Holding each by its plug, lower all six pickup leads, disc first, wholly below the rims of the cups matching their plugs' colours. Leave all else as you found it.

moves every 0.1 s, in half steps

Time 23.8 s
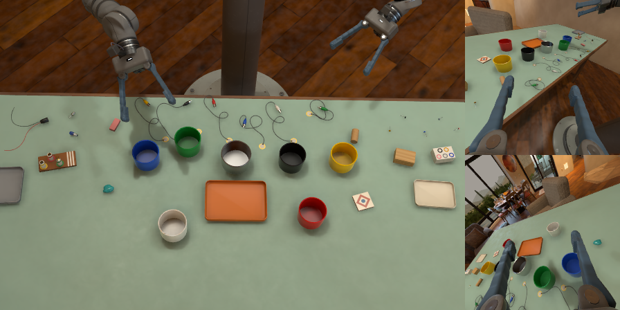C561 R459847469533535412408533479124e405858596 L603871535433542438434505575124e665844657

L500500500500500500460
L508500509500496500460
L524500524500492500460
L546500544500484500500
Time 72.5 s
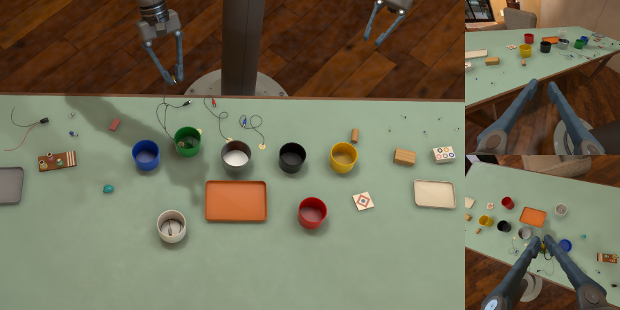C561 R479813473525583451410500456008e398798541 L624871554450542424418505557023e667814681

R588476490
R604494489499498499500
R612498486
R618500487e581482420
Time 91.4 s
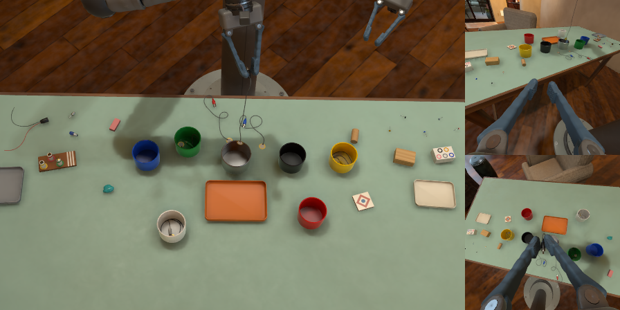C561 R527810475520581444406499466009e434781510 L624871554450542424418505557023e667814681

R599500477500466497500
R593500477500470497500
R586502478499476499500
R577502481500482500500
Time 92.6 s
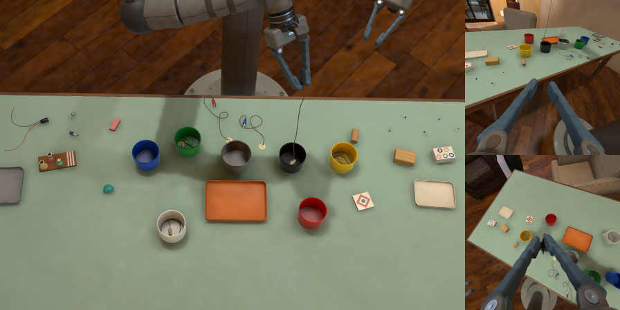C561 R557810467533581451417500444009e457784501 L624871554450542424418505557023e667814681

hold
hold
hold
hold
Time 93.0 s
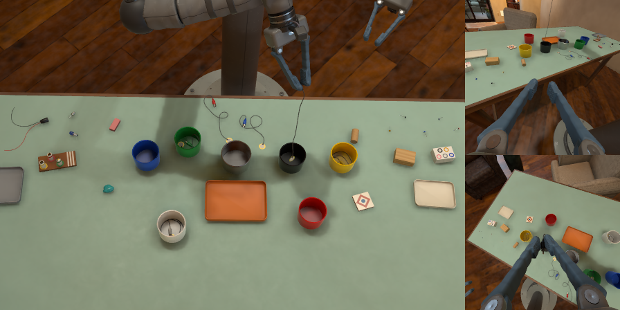C561 R557810467533581451417500444009e457784501 L624871554450542424418505557023e667814681

hold
hold
hold
hold
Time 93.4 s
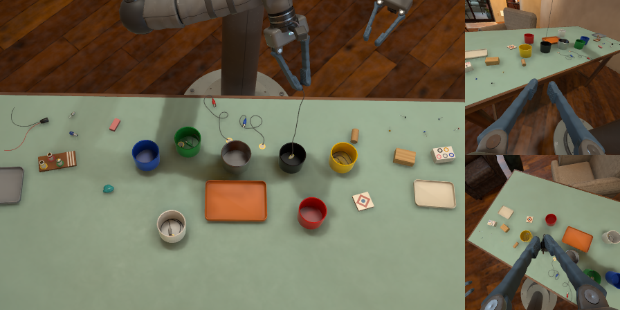C561 R557810467533581451417500444009e457784501 L624871554450542424418505557023e667814681

hold
R497512506
R491524514
R481538526
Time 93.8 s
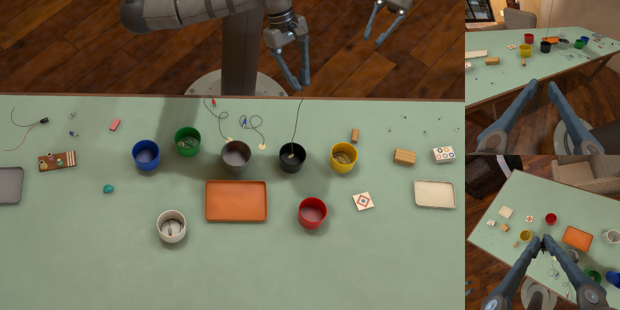C561 R557812468533581451417500444009e456784501 L624871554450542424418505557023e667814681

R474542537
R484534553
R500520562
R523516558
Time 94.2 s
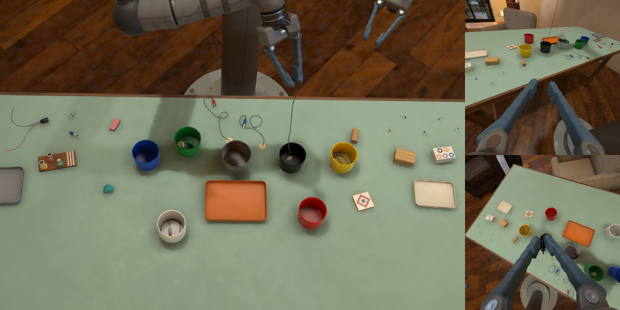C561 R554818476533581451417500444009e452786502 L624871554450542424418505557023e667814681

R541520541
R556526519
R565528503
R564532481
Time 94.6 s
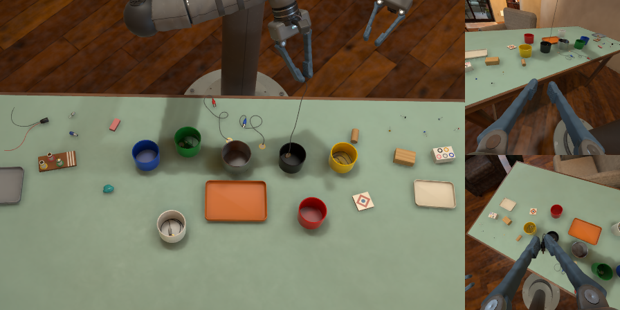C561 R562821481532581451417500444009e460786500 L624871554450542424418505557023e667814681

R560536461
R546542441
R530544429
R508548422
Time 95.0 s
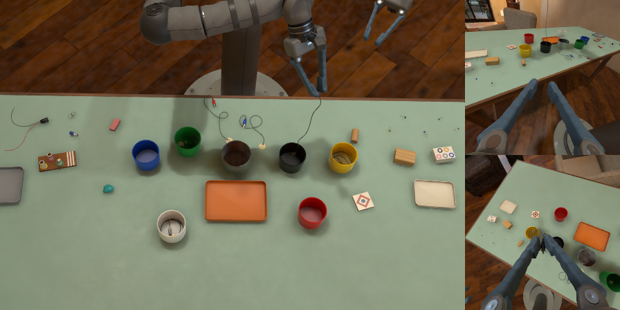C561 R571828473532581452417500444009e468791498 L624871554450542424418505557023e667814681

R486548420
R462548426
R445548437
R430544456
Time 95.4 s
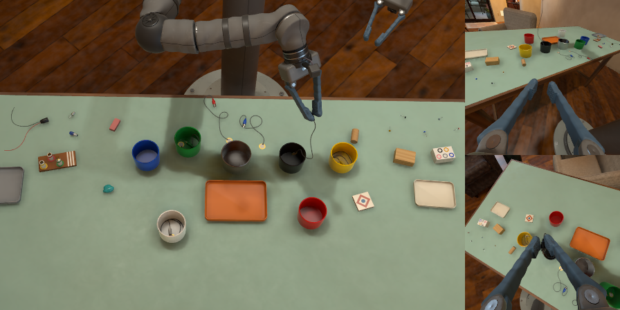C561 R566837460532581452417500444009e463799498 L624871554450542424418505557023e667814681

R420542473
R415540499
R416538521
R424538548
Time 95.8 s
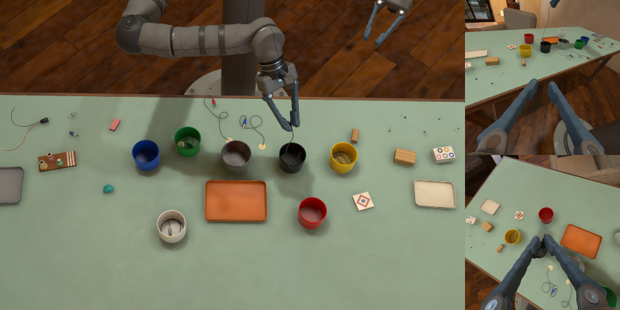C561 R552844458533581451417500444009e449804501 L624871554450542424418505557023e667814681

R438538568
R461538585
R485540596
R516542600
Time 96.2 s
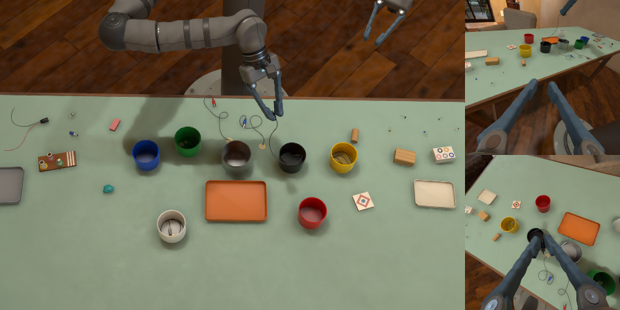C561 R544850472533581451417500444009e440806505 L624871554450542424418505557023e667815681

R544542598
R577542581
R602542558
R621542519
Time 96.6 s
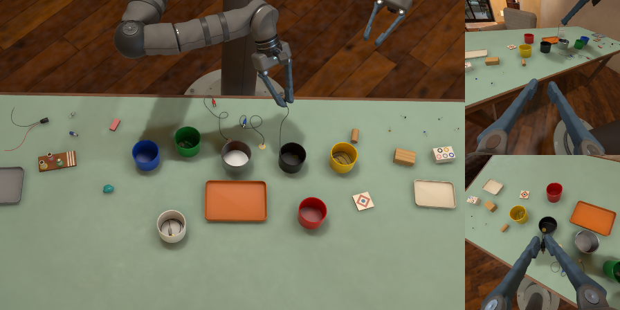C561 R555858486533581451417500444009e452809500 L624871554450542424418505557023e667814681

R625540480
R606530427
R573518384
R517506362
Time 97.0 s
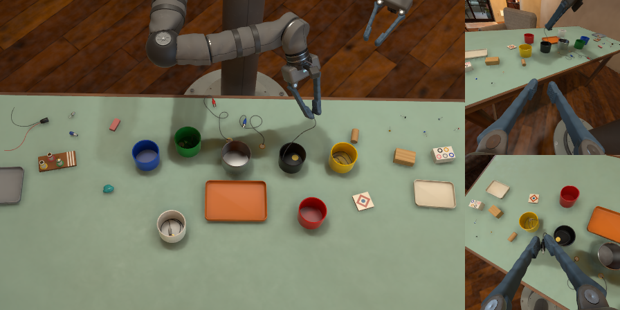C561 R574864477532581451417499445009e471813498 L624871554450542424418505557023e667814681

R462502367
R412498399
R385496440
R384496495
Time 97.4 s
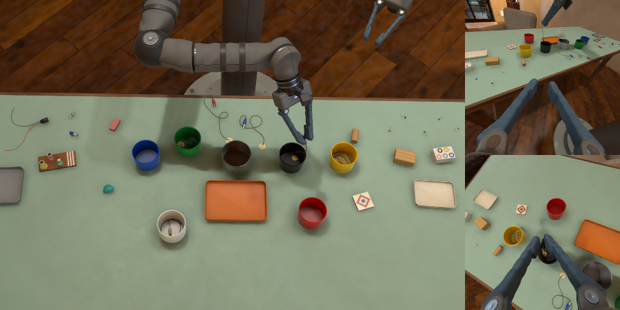C561 R563864459532581452417500444009e459814499 L624871554450542424418505557023e667814681

R399500541
R436512572
R475522585
R515530576
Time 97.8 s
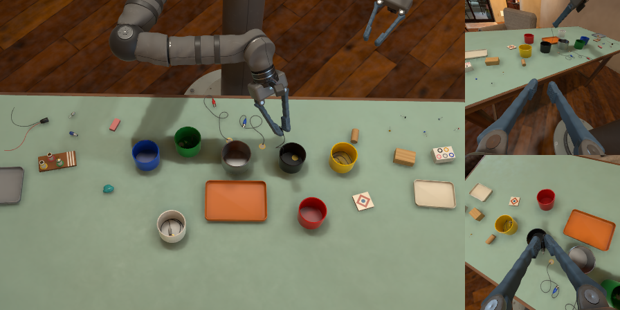C561 R550865468533581451417500444009e446814503 L624871554450542424418505557023e667815681

R540532555
R549534523503500503500
R547536498506500503500
R534540477510500505500
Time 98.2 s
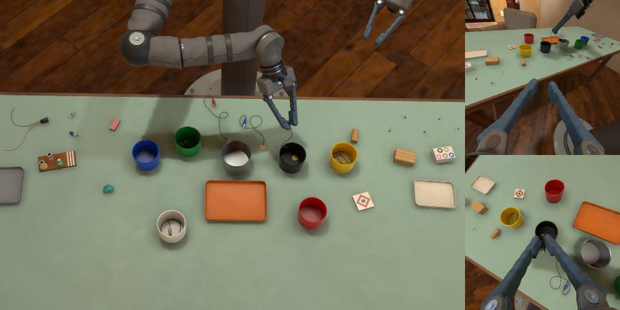C561 R558871474532582452417500444009e453818501 L624871554450542424418505557023e667814681

R523548468512500508500
R513560461514500509500
R507570458515500511500
R506578459515500511500
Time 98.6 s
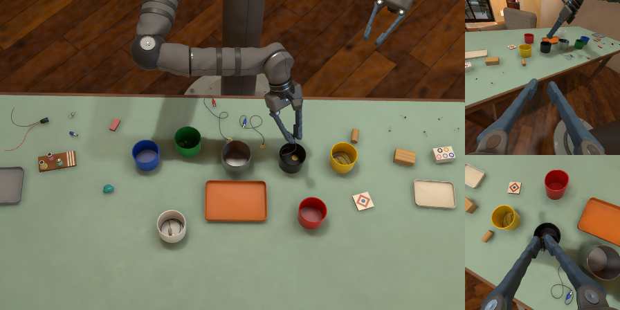C561 R561881468528587459417500444009e460821500 L624871554450542424418505557023e667814681

R503578465514500509500
R504572475511500506500
R502560482507500505500
R502544490
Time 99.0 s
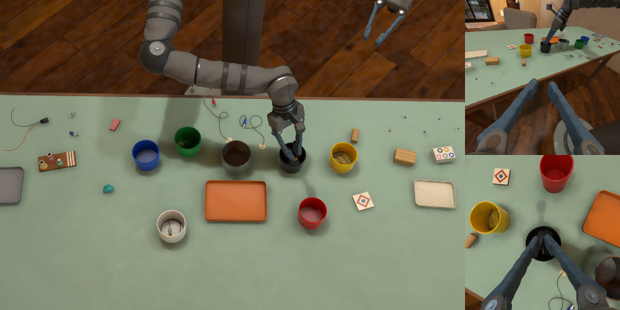C561 R561894463523591466417500444009e465825501 L624871554450542424418505557023e667814681

R503530494501500501500
hold
R501506499
hold
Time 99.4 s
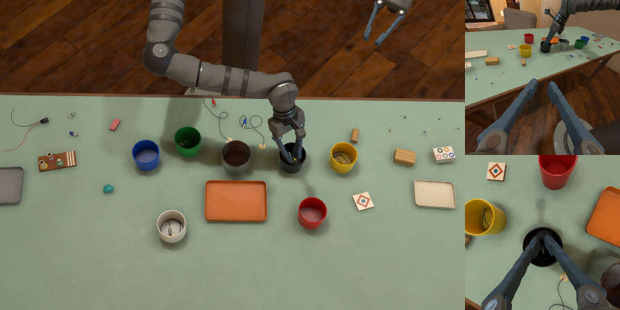C561 R562897462523591466417500444009e466827501 L624871554450542424418505557023e667814681

hold
hold
R500500500500500500514
hold
hold
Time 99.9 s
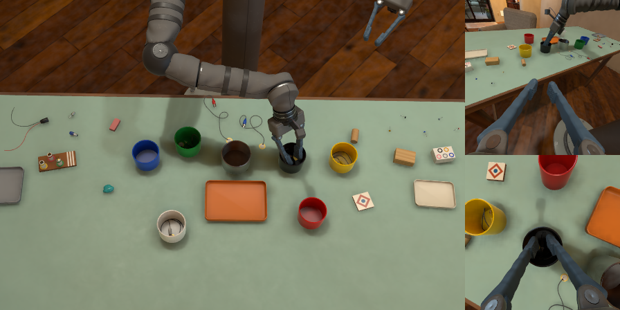C561 R562898462523591466417500444023e466827501 L624871554450542424418505557023e667814681

hold
hold
hold
hold
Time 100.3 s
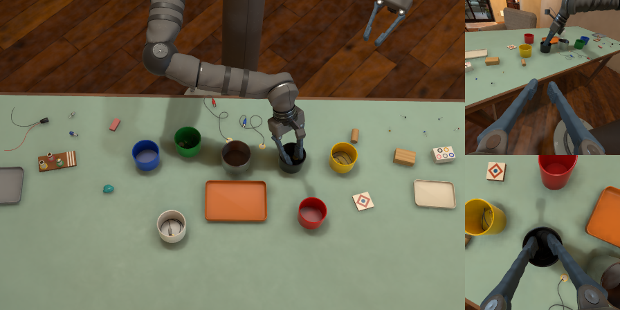C561 R562898462523591466417500444023e466827501 L624871554450542424418505557023e667814681

hold
R497482503
R495460507
R493432510499502499500
